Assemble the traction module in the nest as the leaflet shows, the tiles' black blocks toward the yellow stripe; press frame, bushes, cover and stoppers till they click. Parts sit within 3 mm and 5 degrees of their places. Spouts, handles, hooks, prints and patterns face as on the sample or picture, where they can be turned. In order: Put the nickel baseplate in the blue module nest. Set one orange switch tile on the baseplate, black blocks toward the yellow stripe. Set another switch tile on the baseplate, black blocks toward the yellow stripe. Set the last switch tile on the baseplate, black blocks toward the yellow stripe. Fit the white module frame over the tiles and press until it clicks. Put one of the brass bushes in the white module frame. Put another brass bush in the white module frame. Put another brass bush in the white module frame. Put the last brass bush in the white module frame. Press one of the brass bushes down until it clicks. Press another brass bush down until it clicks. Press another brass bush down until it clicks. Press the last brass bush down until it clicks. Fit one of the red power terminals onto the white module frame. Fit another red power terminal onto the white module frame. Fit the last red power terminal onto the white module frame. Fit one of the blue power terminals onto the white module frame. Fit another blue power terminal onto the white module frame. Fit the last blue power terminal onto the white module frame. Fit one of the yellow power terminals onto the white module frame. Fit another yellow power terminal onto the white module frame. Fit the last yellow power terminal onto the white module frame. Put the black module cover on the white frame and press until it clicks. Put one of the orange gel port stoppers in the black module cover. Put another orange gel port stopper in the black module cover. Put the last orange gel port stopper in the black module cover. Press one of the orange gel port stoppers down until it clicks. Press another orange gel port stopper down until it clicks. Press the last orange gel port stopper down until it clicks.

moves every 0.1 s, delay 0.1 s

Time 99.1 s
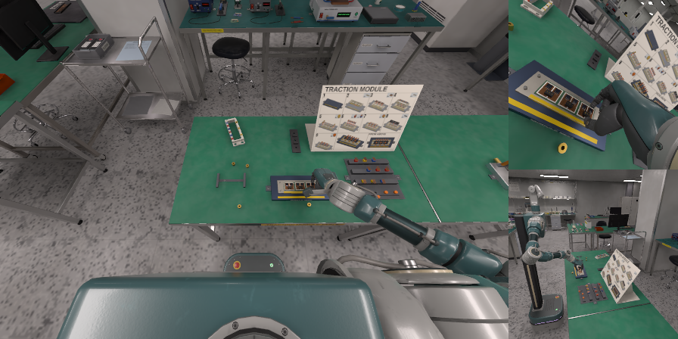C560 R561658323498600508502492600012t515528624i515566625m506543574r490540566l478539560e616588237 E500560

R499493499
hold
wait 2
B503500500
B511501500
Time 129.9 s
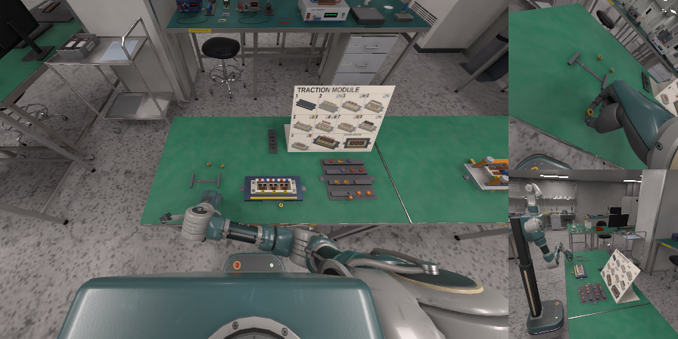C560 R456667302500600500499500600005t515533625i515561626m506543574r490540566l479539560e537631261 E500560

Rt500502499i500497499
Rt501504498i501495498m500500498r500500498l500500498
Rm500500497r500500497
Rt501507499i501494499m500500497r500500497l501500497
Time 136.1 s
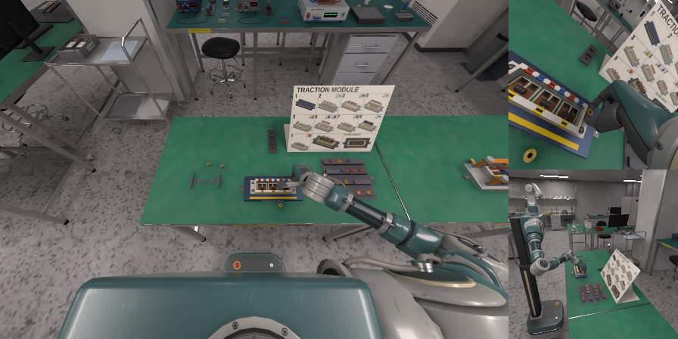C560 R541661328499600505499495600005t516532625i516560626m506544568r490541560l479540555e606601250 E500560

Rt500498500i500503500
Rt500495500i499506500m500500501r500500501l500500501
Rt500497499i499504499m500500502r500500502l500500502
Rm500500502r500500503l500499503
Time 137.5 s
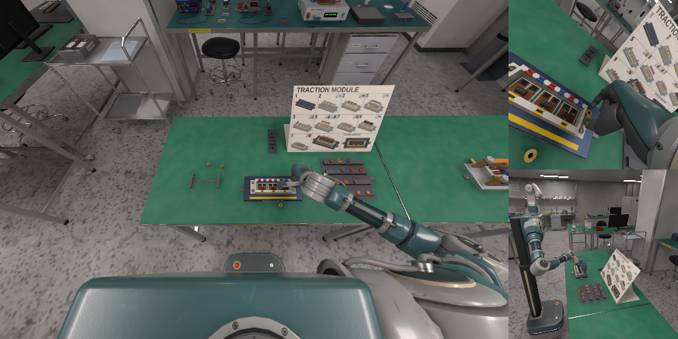C560 R540658328499600505499495600014t515526625i515567625m507543574r490541565l478539559e606601251 E500560

R466486509
R455491512499499500500
R451495513499500499500
R449497514499500499500e458525531
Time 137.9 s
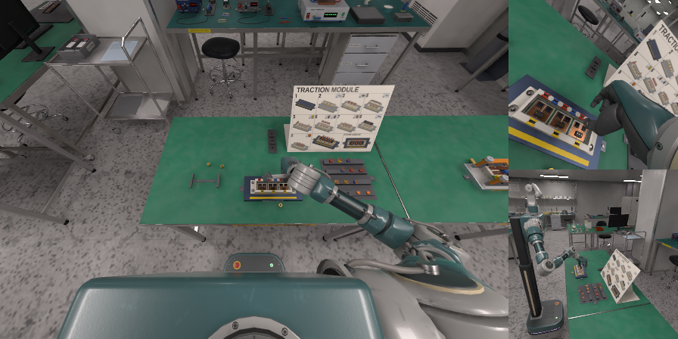C560 R527654332499600504498496600014t515526625i515567625m507543574r490541565l478539559e598608257 E500560

R448498514e456521531
R447499514e455517529
R447499514499500500500e452514527
R447499515e451510526
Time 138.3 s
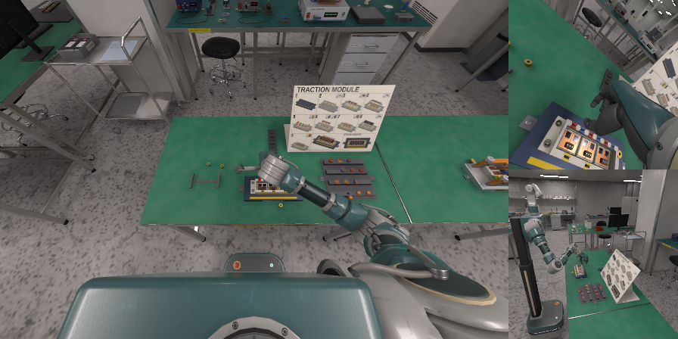C560 R506653338499600503499497600014t515526625i515567625m507544574r490541565l478539559e580617269 E500560

R447499515e451507525
R447500514500500499500e451503523
R448500514e451500521
R449501513500500500500e453497518
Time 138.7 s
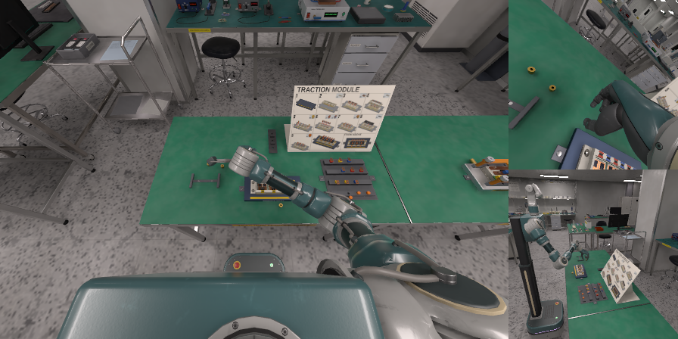C560 R485653344500600501499499600014t515526625i515567625m507544574r490541565l478539559e560620279 E500560

R453503512
R459508511499500500500
R466512509
R478516505
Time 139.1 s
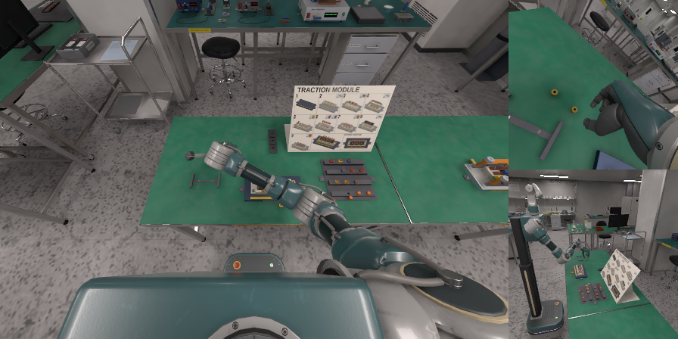C560 R467656350500600500499500600014t515526625i515567625m507544574r490541565l478539559e542618285 E500560

R490517502
R498512500
hold
hold
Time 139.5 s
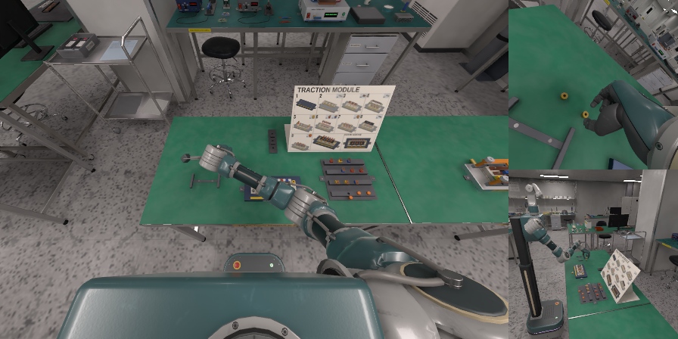C560 R463662351500600500499500600014t515526625i515567625m507544574r490541565l478539559e536618285 E500560

hold
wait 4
R500506498
R500511498
R500514498
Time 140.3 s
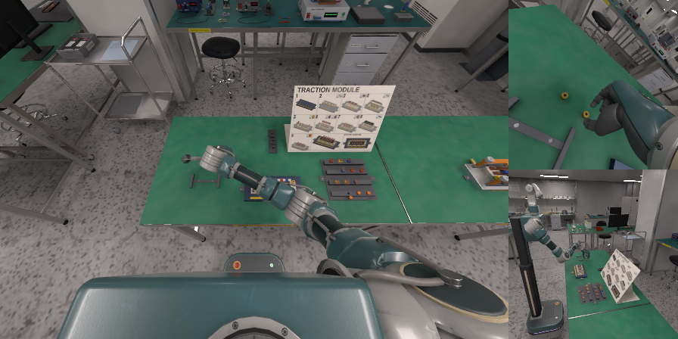C560 R463663350500600500499500600014t515526625i515567625m507544574r490541565l478539559e536619285 E500560

R500511499
R500507499
hold
hold
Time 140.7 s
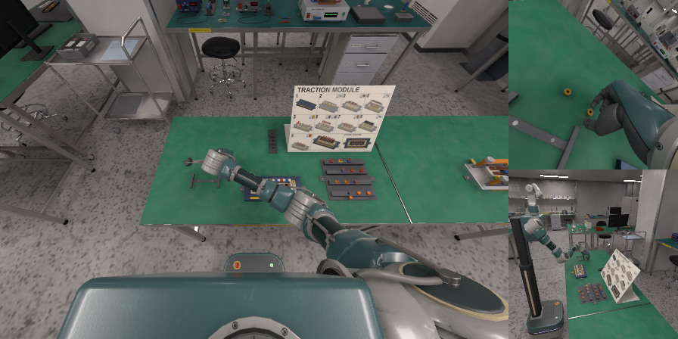C560 R463667350500600500499500600014t515526625i515567625m507544574r490541565l478539559e536620283 E500560

hold
Rt500507500i500495500
hold
Rt499506500i500495500
Rt500506500i501495500
Rt500505500i501495500
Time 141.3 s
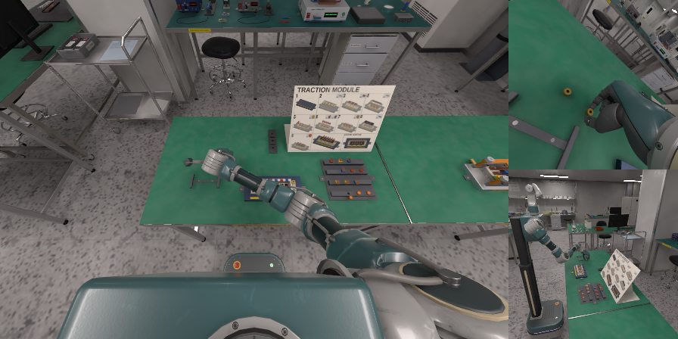C560 R463667350500600500499500600005t515533625i515562626m507543574r490541565l478539559e536620283 E500560

Rt500502500i500498500
Rt500505498i500495498m500500499r500500499l501500499
Rm500500497r500500498l501500498
Rt501507498i501493498r500500497l500500497
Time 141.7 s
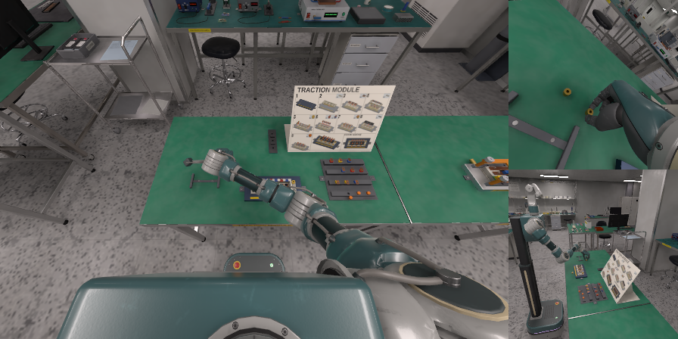C560 R463667350500600500499500600003t515534625i515561626m507544574r490541565l479539559e536620283 E500560

Ri501494499m500500497r500500497
hold
Rm500500498r499501498l500501498
hold
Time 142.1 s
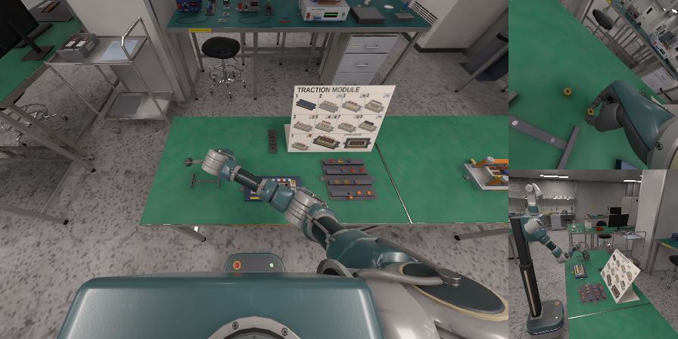C560 R463667350500600500499500600002t515535625i516560626m507544570r491540562l478539556e536620283 E500560

R499497499
R499492499
R500483499
R501473499e505495508
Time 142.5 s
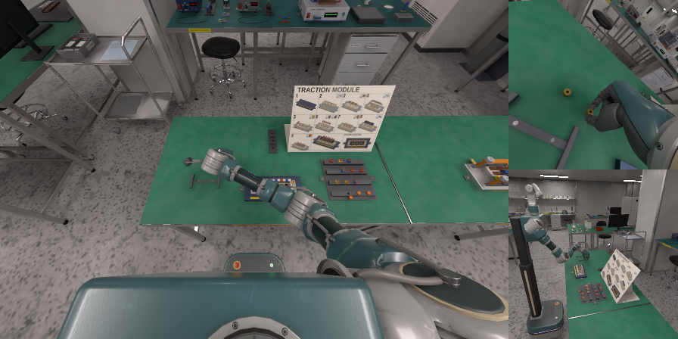C560 R463665350500600500499500600002t515535625i516560626m507544569r490541561l478540555e536619284 E500560

R509468496e512495507
R522471491e523499502
R536479485500500500500e535503494
R545487481e543505488
